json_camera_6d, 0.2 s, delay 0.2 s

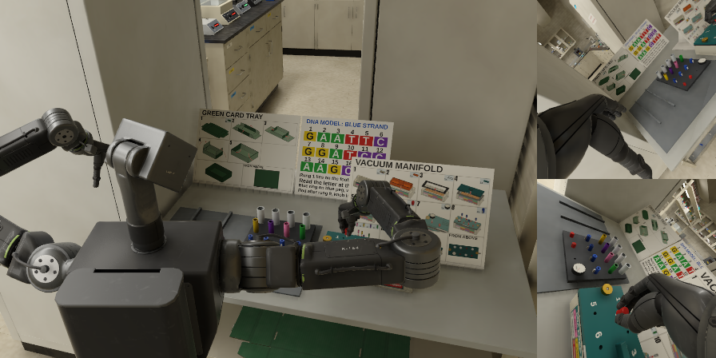R 224 147 1366, 4 86 50, -38 -45 81, 5, tips 13 29 104, 20 46 105, 5 47 105, -8 34 51, -16 31 49. L -419 -10 1260, 4 86 50, -46 46 -76, 81, tips 13 10 103, 18 -89 104, 3 -90 105, -11 -90 102, -24 -88 86. Base. Camera 1780, -4 -86 -50
{"right": {"position": [0.224, 0.147, 1.366], "rotation": [-0.923, 0.223, -0.312, -0.382, -0.453, 0.805], "gripper": 0.005, "thumb": [0.013, 0.029, 0.104], "index": [0.020, 0.046, 0.105], "middle": [0.005, 0.047, 0.105], "ring": [-0.008, 0.034, 0.051], "little": [-0.016, 0.031, 0.049]}, "left": {"position": [-0.419, -0.010, 1.260], "rotation": [0.885, 0.200, -0.419, -0.463, 0.464, -0.756], "gripper": 0.081, "thumb": [0.013, 0.010, 0.103], "index": [0.018, -0.089, 0.104], "middle": [0.003, -0.090, 0.105], "ring": [-0.011, -0.090, 0.102], "little": [-0.024, -0.088, 0.086]}, "base": [0.000, 0.000, 0.000]}

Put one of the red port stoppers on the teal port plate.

{"right": {"position": [0.323, 0.169, 1.329], "rotation": [-0.931, 0.218, -0.292, -0.362, -0.459, 0.811], "gripper": 0.000, "thumb": [0.014, 0.040, 0.101], "index": [0.019, 0.039, 0.102], "middle": [0.005, 0.041, 0.102], "ring": [-0.008, 0.034, 0.051], "little": [-0.016, 0.031, 0.049]}, "left": {"position": [-0.419, -0.010, 1.261], "rotation": [0.886, 0.201, -0.419, -0.462, 0.463, -0.756], "gripper": 0.081, "thumb": [0.013, 0.010, 0.103], "index": [0.018, -0.089, 0.104], "middle": [0.003, -0.090, 0.105], "ring": [-0.011, -0.090, 0.102], "little": [-0.024, -0.088, 0.086]}, "base": [0.000, 0.000, 0.000]}
